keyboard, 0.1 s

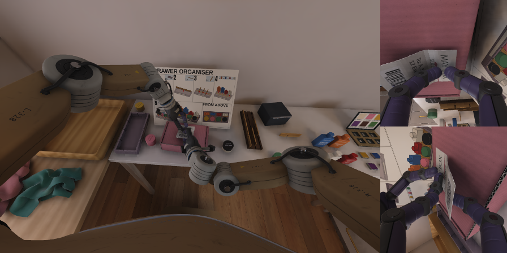R -21 513 349, -25 49 84, -9 85 -52, 14, tips 0 -15 146, 0 16 147. L -22 532 415, 42 91 -6, 16 -1 99, 2, tips 0 9 145, 0 -10 146. Base. Head 6 52. Camera 613, 0 79 62, 100 0 0

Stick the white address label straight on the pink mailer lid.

R> s1 x1 L> z20 thumb 0 1 0
